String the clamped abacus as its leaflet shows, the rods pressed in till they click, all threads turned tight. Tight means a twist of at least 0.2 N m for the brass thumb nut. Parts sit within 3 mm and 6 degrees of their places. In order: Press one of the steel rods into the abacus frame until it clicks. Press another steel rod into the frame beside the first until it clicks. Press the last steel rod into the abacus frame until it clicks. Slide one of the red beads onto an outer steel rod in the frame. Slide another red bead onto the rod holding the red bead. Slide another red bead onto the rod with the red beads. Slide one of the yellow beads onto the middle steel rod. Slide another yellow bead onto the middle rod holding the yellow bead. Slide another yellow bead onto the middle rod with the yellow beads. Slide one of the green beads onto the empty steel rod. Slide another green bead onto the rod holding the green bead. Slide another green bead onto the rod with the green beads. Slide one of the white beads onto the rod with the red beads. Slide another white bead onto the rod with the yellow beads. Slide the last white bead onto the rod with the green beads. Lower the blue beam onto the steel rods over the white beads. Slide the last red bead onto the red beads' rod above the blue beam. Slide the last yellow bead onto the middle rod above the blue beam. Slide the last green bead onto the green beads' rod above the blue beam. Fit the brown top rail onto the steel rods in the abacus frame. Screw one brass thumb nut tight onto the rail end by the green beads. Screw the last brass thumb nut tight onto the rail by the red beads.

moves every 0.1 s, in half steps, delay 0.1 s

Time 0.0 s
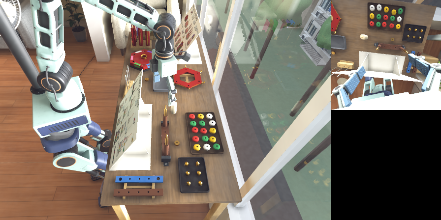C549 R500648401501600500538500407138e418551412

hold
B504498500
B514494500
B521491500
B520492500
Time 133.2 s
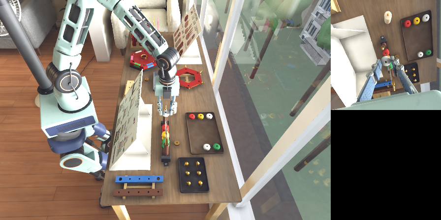C549 R503680404500600501600500501033e440561437

R500564500
R500580500e549532512
R500578500e546534510
R500566500e539530503
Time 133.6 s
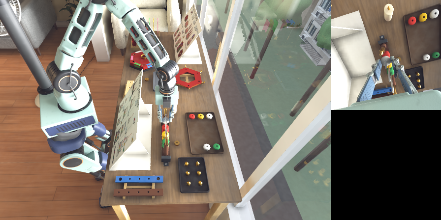C549 R504694404500600501600500501033e447565439

R500540500
R500518500500500500510
R498504500500500500509
hold
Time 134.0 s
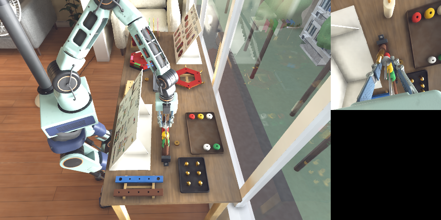C549 R504702404500600501600500501040e453570439

hold
hold
hold
R500482500
R502460500
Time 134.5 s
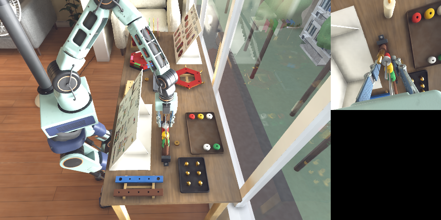C549 R503701404500600501600500501042e453570439

R500430500
R502408502500502500500
R509404505500504500500e447468499
R522420510500508500500e469484508
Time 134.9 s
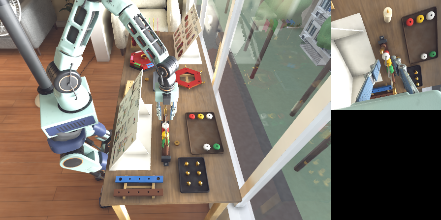C549 R504683404501600501600499500042e441562438

R549458524500514502500e508512521
R575496535500520502500e546540532
R591526543498524502500
R589540543500524500500
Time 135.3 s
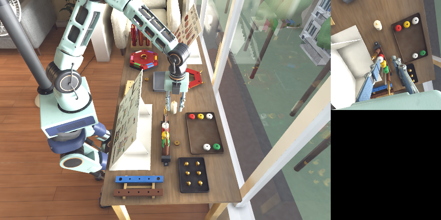C549 R519679411500600501599500486042e449569444

R589548543500524498500
R589554541500524498500e565574525
R585556542500522498500e563580521
R582558540502522498500e559580512
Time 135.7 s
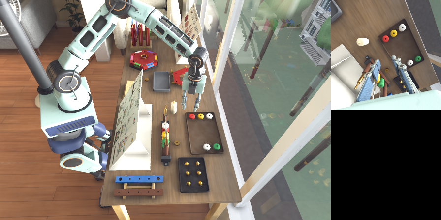C549 R538690420499600500595500469042e463585449

R584560540502524498500e558584506
R584560538500524498500
R582560538500524498500
R580560539502524498500
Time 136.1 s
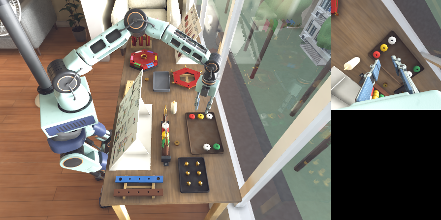C549 R556702428499600499588501452042e476605449

R564552531502520498500
R549540522502514498500
R529522513
R513510506502504498500
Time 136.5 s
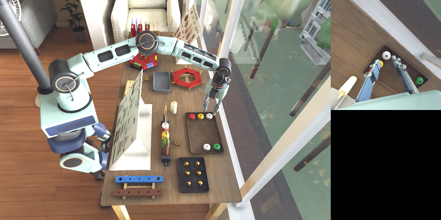C549 R567711433499600500582501443042e483619444

hold
R502500500500500498500
R502500500
hold
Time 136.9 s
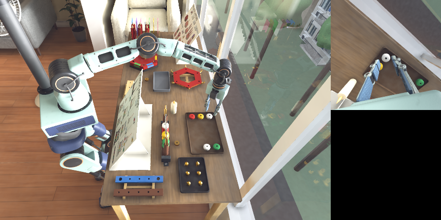C549 R568711434500600500581500442042e483621443

hold
R500512500
R500524500
R500536498
R500538498
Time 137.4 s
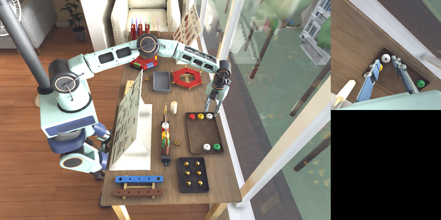C549 R568715434500600500581500442042e484623443

R500528500
R500512500
R500504500
hold
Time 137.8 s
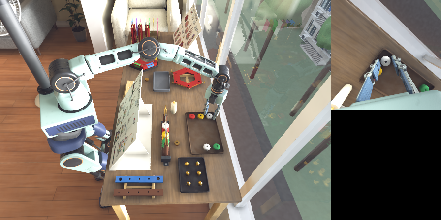C549 R568720434500600500581500442042e484625443

R500502500500500500486
hold
R500500500
hold
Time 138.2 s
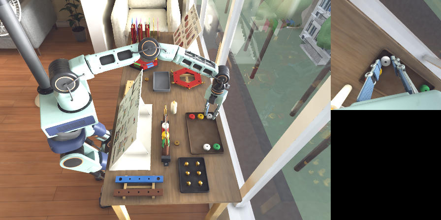C549 R568720434500600500581500442033e484626443

hold
R500500500500500500494
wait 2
R500484500e497494505
R498464498500498500500e492480510
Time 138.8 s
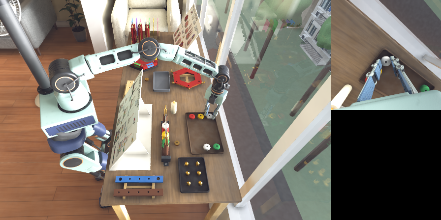C549 R568720434500600500581500442033e484626443

R493434495500492500500
R486414490500484500500
R473408483500480500500
R459414475500482502500
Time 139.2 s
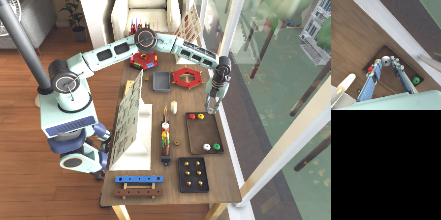C549 R564702431501600500587499451033e480611445

R447422467500482502500e462420513
R440430460498480502500
R433442455498480500500
R426450450498482502500
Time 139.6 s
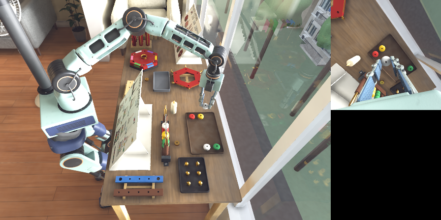C549 R551687423501600501593499464033e470592447

R424456449500482502500
R422462449500480502500e450436491
R418468448498480502500e450440491
R418474448498482502500e450444482
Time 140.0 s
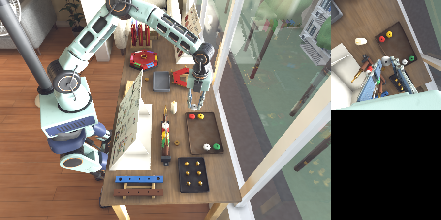C549 R533679412501600501598499478033e458577445

R419478445498482502500e451446476
R417482444500482502500e450448472
R417484446500482502500e450452470
R420488449498482502500e452458468
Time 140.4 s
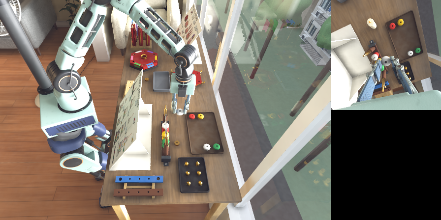C549 R515675400501600502600499492033e447565438

R435492457498484500500e461470472
R454496468500490500500
R474498482500496502500
R491500494498498502500
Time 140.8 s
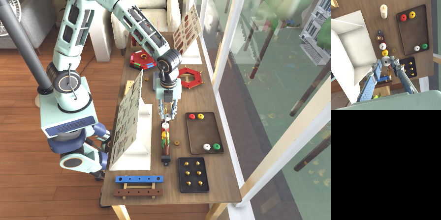C549 R504674394501600502600499500033e440560434

R498500498
hold
hold
hold
hold
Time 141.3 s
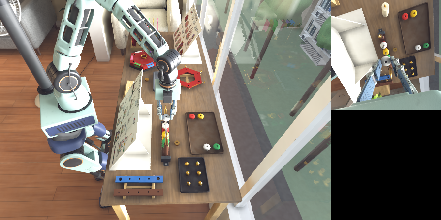C549 R504674393500600501600500501033e440560434

R500512500
R500522500
R500524500
R500522502
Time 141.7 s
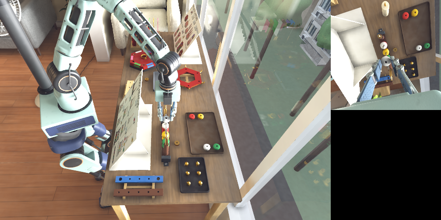C549 R504677393500600501600500501033e441560434

R500532502
R500544500
R500564500e538524506
R498580500e548532506
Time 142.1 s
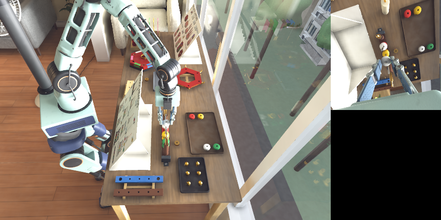C549 R504685393500600501600500501033e445563434

R500578500e545532500
R500564500e538528495
R498540500e522518496
R498518502502500498510e508508499
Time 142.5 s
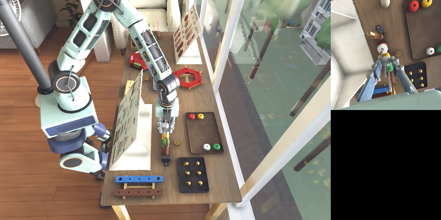C549 R504701393500600501600500501033e456571434

R500504500502500498509e502502500
R500500500500500500500e502500500
hold
hold
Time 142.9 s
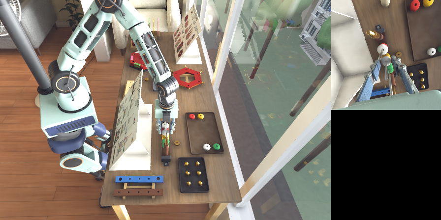C549 R504702394501600501600499501042e456571434

hold
R502482500
R502458500
R500430500
R500410500
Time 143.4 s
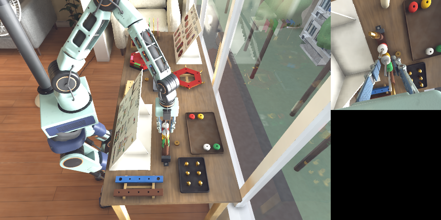C549 R504698393501600501600499501042e454569434

R508404499500506500500e450470505
R520416496500514500500
R550454493500522502500
R577496486500528502500
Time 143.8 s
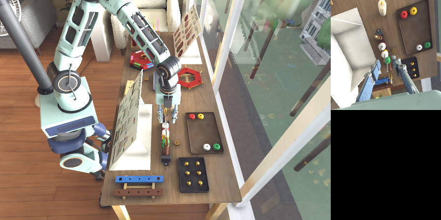C549 R507677393502600501600498494042e446563435

R592530482498532502500
R595548483500534500500e590576504
R591558484500534500500e585582499
R588562482500534498500e577582490
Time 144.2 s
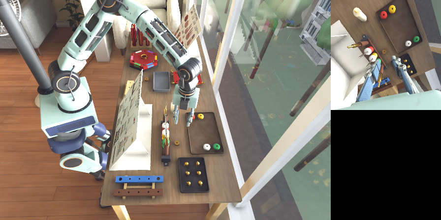C549 R527683389500600501595500470042e465579436

R586566483500536498500
R583570485500536498500
R581576486500534498500
R573574487500534498500
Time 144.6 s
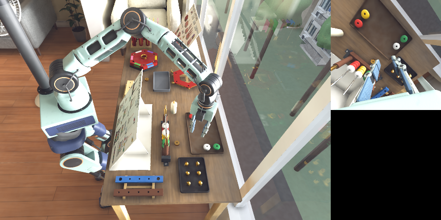C549 R543695386499600500586501448042e476594432

R555566490499528496500
R539554493499520496500
R522532496500512498500
R510514498500506498500
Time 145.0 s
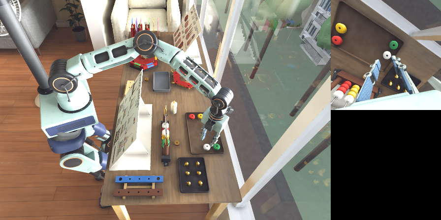C549 R556710383499600500573501431042e485612425

R502504500
hold
R500500500
hold
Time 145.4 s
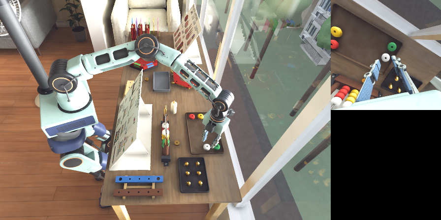C549 R557711383500600500572500430042e485612425

hold
R500514500e503512504
R498528502e505518505
R498540502e506522501
R500540500e506524499
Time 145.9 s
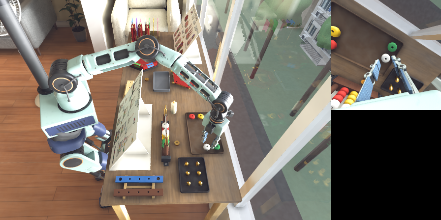C549 R557715383500600500571500430042e486615426

R500532500
R500514500
R500504500
hold
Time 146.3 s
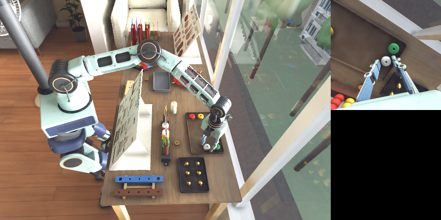C549 R557720383500600500572500430042e487618425

R500500500500500500486
hold
hold
hold
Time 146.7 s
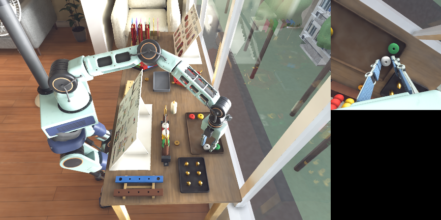C549 R557720383500600500571500430034e487618425

hold
R500500500500500500494
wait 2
R500484500
R498464500500498500500
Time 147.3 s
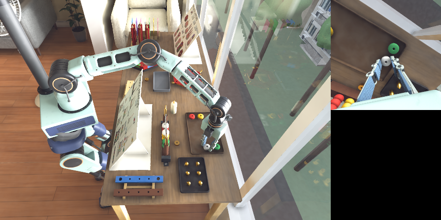C549 R557720383500600500571500430033e487618425

R488438500500486500500
R478418500502474500500
R464410500502470500500e470426515
R449414499500470502500
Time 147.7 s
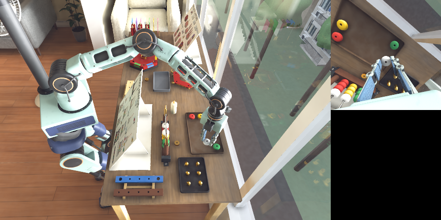C549 R552703383501600501582499443033e482603428

R437424499498470502500
R428430497500468502500
R420440498500468502500
R416446497500468502500e441426512
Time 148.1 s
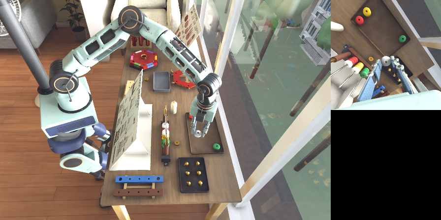C549 R536688383501600501593499463033e470585431

R412450497500468502500
R412456495500470502500
R410460496500470502500
R410464496498470502500e428442495
